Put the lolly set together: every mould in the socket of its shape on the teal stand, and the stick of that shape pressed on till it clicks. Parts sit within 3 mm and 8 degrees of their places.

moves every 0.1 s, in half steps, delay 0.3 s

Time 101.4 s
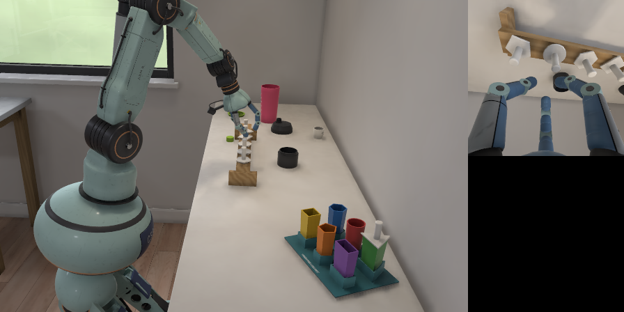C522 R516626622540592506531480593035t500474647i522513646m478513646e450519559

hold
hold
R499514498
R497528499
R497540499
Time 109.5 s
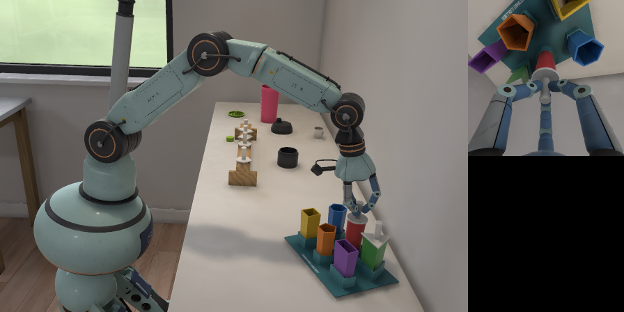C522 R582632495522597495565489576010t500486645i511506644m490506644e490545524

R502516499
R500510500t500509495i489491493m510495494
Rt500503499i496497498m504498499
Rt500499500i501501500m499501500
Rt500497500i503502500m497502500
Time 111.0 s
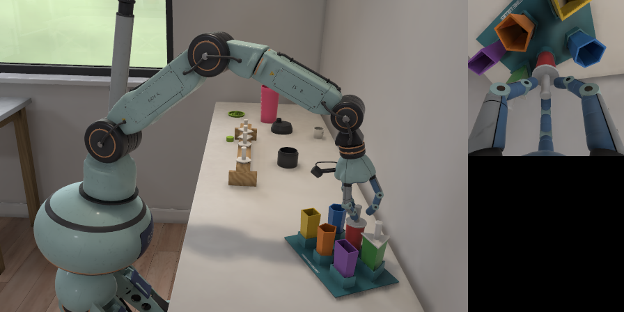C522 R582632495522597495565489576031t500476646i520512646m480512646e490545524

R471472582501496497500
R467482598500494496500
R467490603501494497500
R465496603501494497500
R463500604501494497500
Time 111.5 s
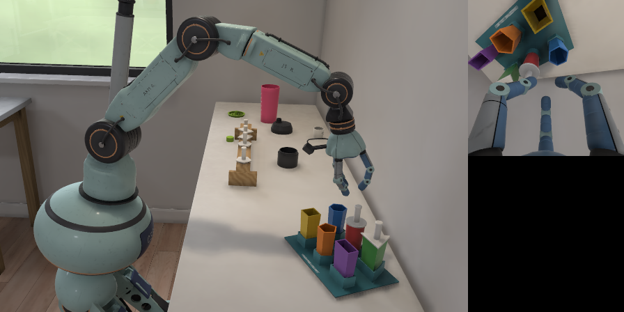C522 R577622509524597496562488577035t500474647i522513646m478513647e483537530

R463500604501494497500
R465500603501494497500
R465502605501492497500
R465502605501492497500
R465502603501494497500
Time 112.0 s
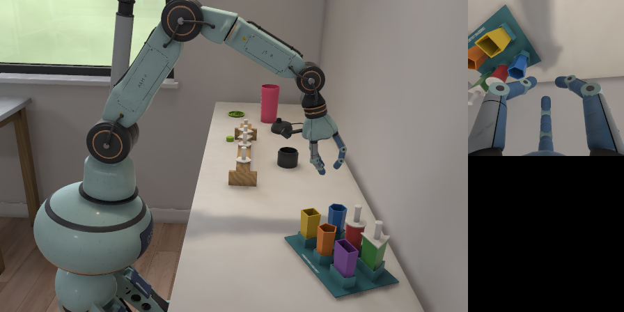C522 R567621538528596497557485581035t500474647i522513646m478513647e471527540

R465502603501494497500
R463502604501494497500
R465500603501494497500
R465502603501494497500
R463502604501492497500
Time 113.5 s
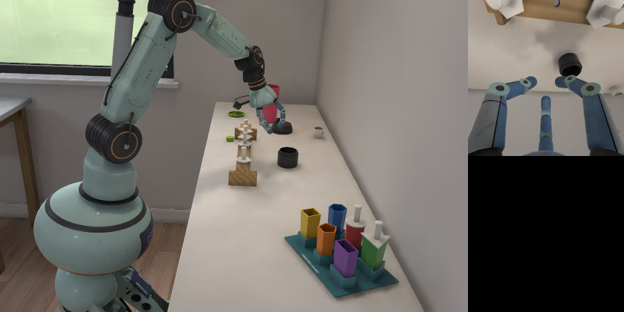C522 R537622624537593503541480589035t500474647i522513646m478513647e460524565

R465502603500494496500
R463504604501494497500
R463506604501494497500
R465508603500492496500
R465512599500492496500
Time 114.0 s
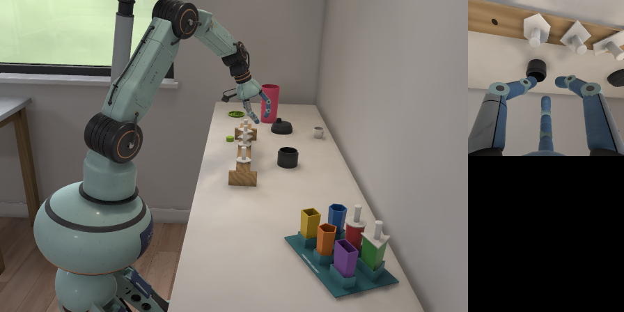C522 R527623653540591505534480592035t500474647i522513646m478513647e461530580

R470514589
R476520567501496497500
R486524542
R495514519
hold
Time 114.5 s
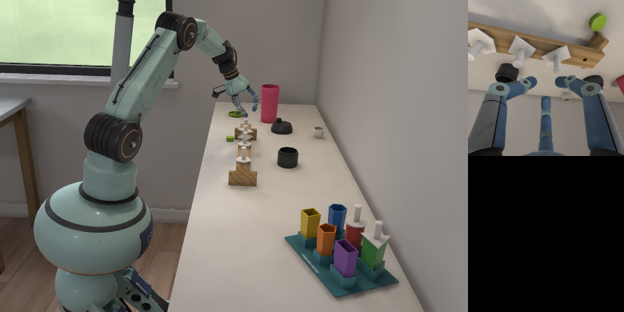C522 R517626680542590507529479593035t500474647i522513646m478513647e459541598

R499500498
hold
R500502500
R502512499
R502526499
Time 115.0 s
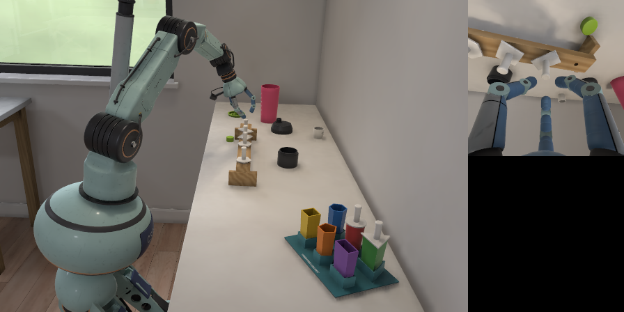C522 R516628683543590508528479593035t500474647i522513646m478513647e459545602

R502540499
R502546499t500504500i497498500m503498500
R503542501t500505499i495497499m506497498
R500532500t500503500i497498501m503498500
R498516501t500505498i494497498m507496497
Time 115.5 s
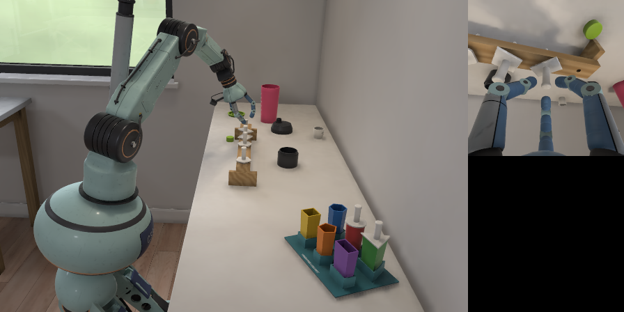C522 R516635683543590508528479594035t500474647i522513646m478513647e459547603

Rt500500501i500500501m499500500
R500500500t500499500
Rt500503501i498499501m501499502
Ri496498500m507496501
Rt500505500i495497500m505497501
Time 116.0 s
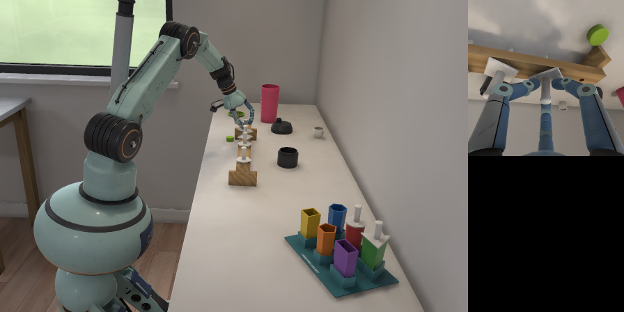C522 R516641683543590508528479593024t500479646i517510646m483509645e460549605

Rt500505500i495497500m505497500
Rt500505500i496498500m503499500
Rt500505498i494497497m507496496
Rt500510495i487492492m515492491
Rt500513492i482489488m519489487
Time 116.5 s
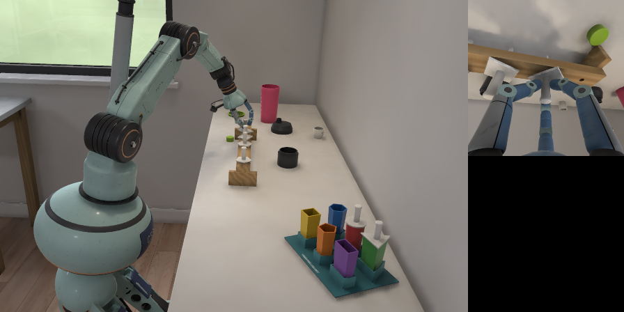C522 R516641683543590508528479594014t500485647i513508647m487507647e460549605

Rt500513492
Rt500514492i482489488m518489488
hold
hold
R499480498
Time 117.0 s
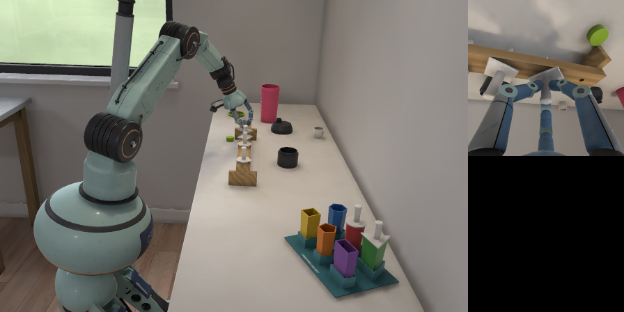C522 R516641683543590508528479594010t500486646i512507646m490506646e460549605

R497456499
R496430500
R497414497
R502416482
R506428466
R514450437500502500500
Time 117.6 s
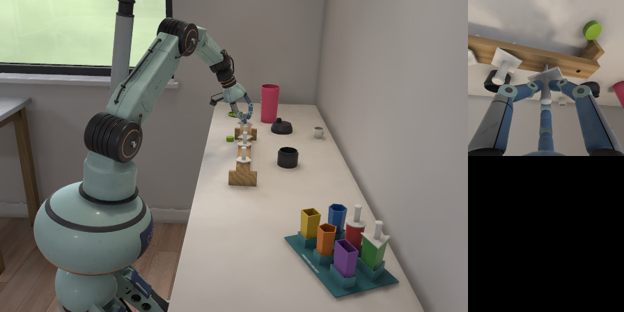C522 R516632683543590508528478594010t500486646i511507646m490506646e459546603

R522468412501504502500
R523484399499504503500
R526494394499506503500
R526498396499506503500
R528498395499506503500
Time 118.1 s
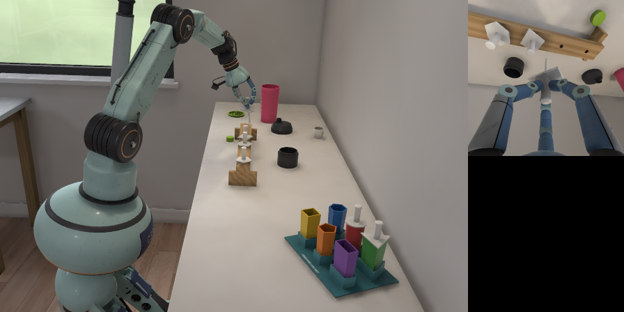C522 R519615670542590508529478593009t500486646i511507646m490506645e457534590

R527498398499504503500
R525498398499504503500
R526496396499504503500i482488487m517490489
R526496394499506503500
R526498396499506503500
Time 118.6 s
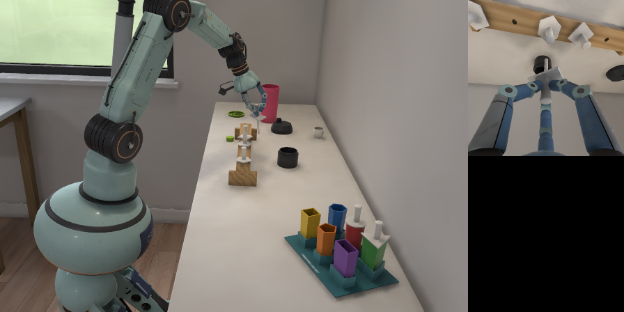C522 R526614641541591506534478592009t500486646i511507646m490506645e456524570

R526498396499504503500
R526498396499504503500
R526498394498506501500
R526498396496506501500
R528496395499504503500
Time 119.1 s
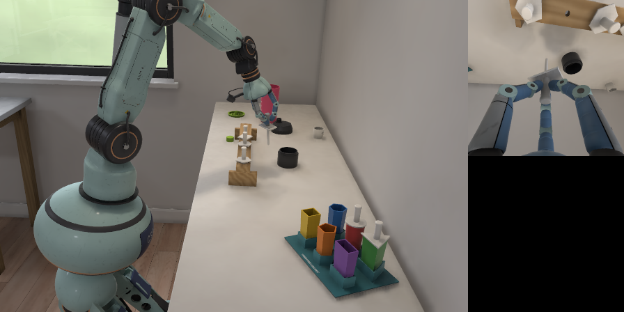C522 R533613612539592505538479590009t500486646i511507646m490505645e452519555

R528496395499504503500
R526498394499506503500
R525498396499506503500
R526498396498504501500
R526498396498504501500
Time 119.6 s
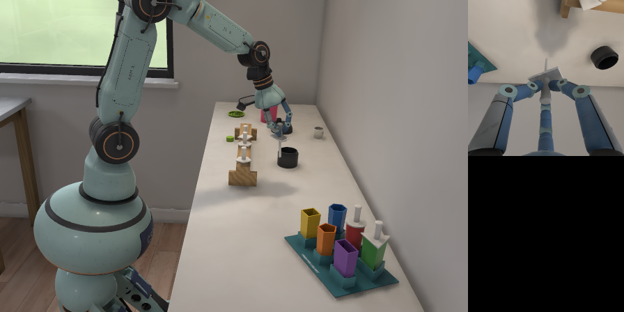C522 R541613582537593503542480589009t500486646i511507646m490505645e447517547

R526498396497506503500i483488488m516490490
R526498396
R526498396498504501500
R526498394498506501500
R526498396498506501500
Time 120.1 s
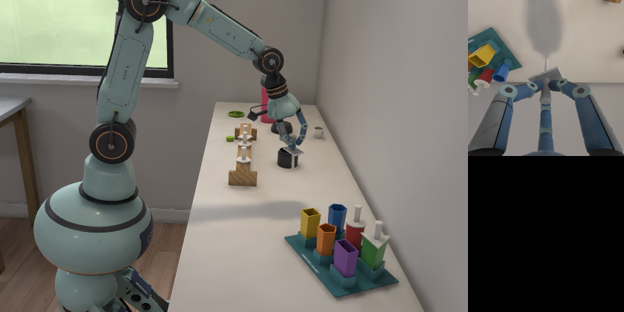C522 R548612553535594501546482587009t500486646i511507646m490505645e448517543

R527498398498506501500
R528500395499506503500
R526500394499504503500
R526498394498504501500
R526498396498506501500
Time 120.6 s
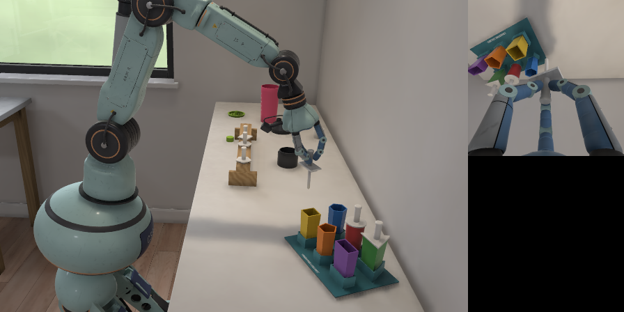C522 R555612524534594499550483585009t500486646i511506646m490505645e455519538

R526498394498506501500
R526500394499504503500
R526500396499504503500t501515492i483487488m516491490
R526504400498504501500
R521512410498504501500
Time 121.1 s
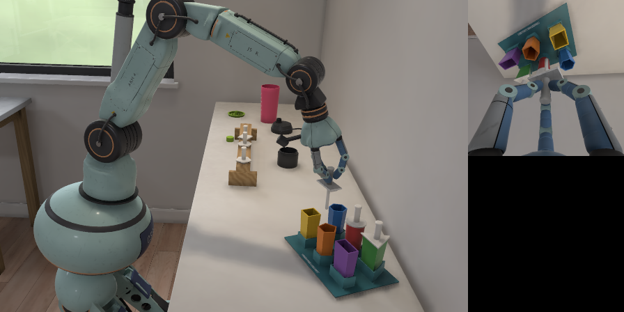C522 R563611495532595497554484582009t500486646i511506646m490505645e467526529

R516520436498504501500
R510526464
R503516486
hold
hold
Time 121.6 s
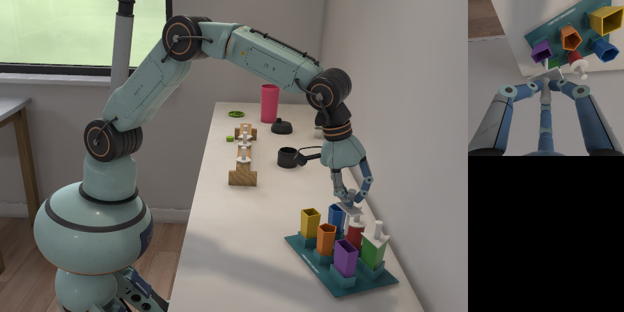C522 R569614470530595496558485580009t500486646i511506646m490505645e478536516

hold
R503516501498500501500
R503534501499500503500
R503552501500502504500
R500562500
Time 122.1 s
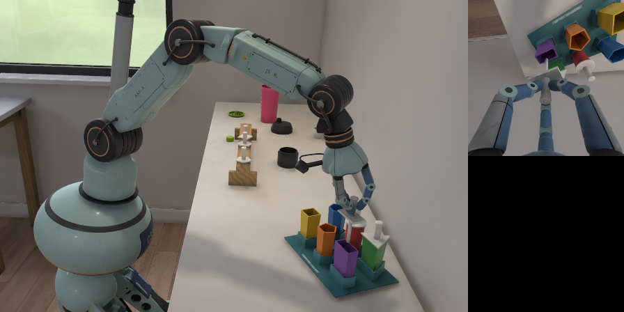C522 R569616468530595495558486580009t500486646i511506646m490505645e479537515

R500558500499500503500
R500542500
R498538501
R500532500
R500526500
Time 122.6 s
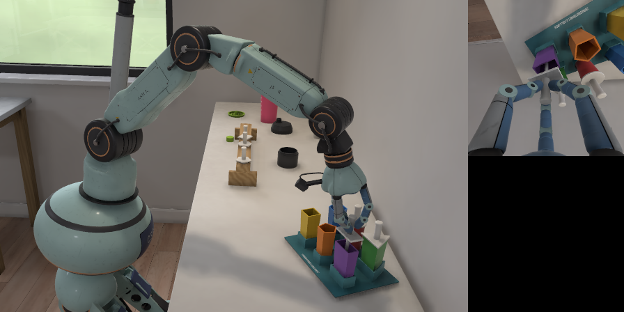C522 R570628468528596494559488580009t500486646i511506646m490505645e482541514

R500526500
R500526500
R500524500
Rt501515492i484486488m515490491
R502516499
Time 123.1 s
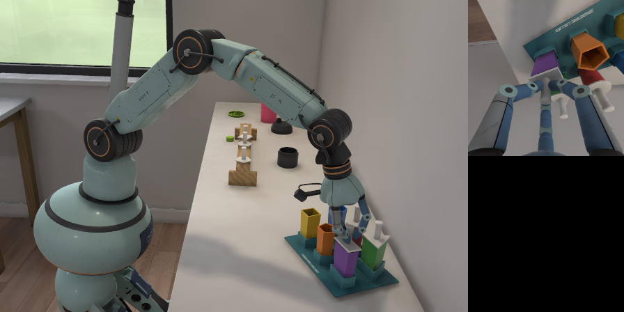C522 R569634468527596494559488580009t500486646i511506646m490505645e484542513

R502506499
R502496499
R502488499
R500482500
R500484500
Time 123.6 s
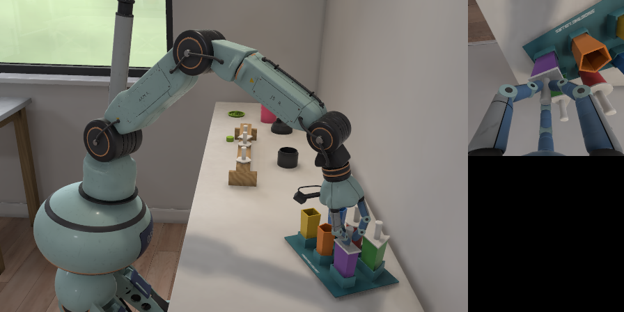C522 R569635469527596494558488580009t500486645i511506645m490505645e484543513

hold
hold
hold
R500508500
R500516500
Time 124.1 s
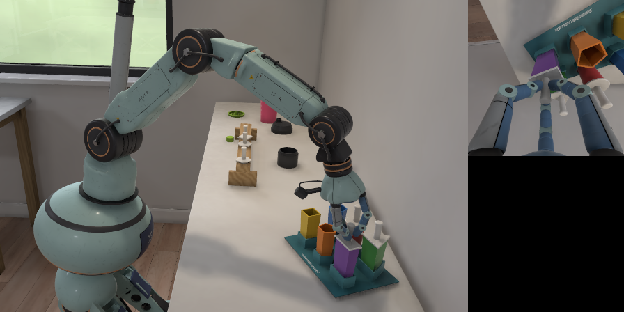C522 R570632468527596494559488580009t500486646i512506645m490505645e483542513

R500516500
R500510500t501512494i487490491m511493494
Rt500504498i495496497m504498498
Rt500499500i501500500m499500500
Rt500497500i503501500m497501500
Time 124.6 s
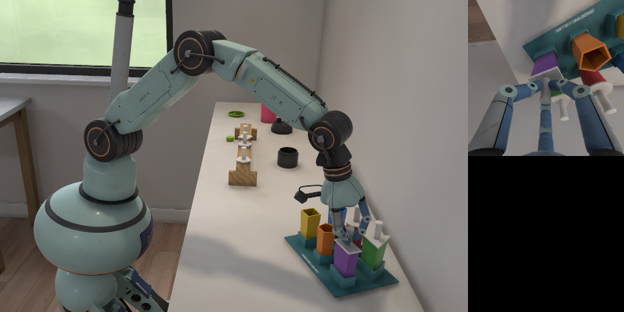C522 R570635468527596494559488580009t500486646i512506645m490505645e484543513

R500504500t500495500i504502500m496502500
Rt500491500i508505500m490506500
Ri507505501m492505501
Rt500496501i504503501
R500498500
R500480500m499501500
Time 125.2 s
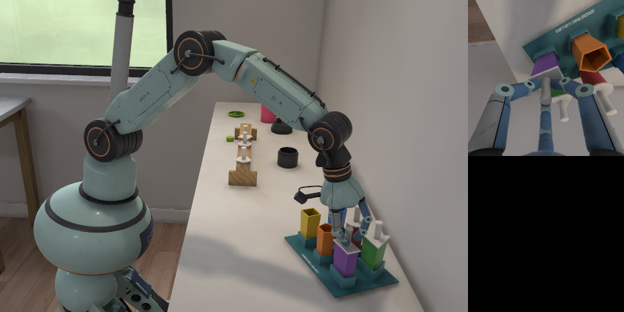C522 R570635468527596494559488580021t500480646i516509646m485508646e484543513

R501460502t500498500i502501500m498502500
R497446510500498500500
R491442523500496500500m498501500
R483456551502492499500
R477474580503490497500
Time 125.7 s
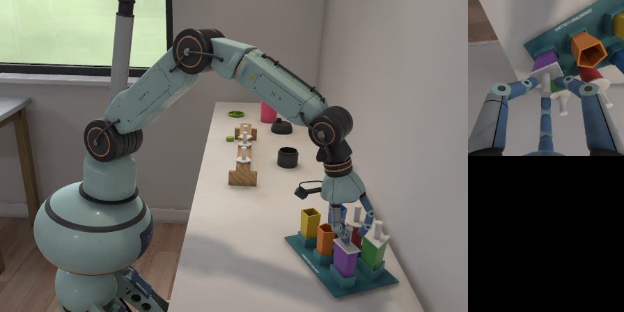C522 R570631469527596494559488580032t500476647i521512647m479512646e483541514

R471488597503488497500
R468500600501486497500
R468504602502484499500
R469504604504484499500
R468504602504486499500
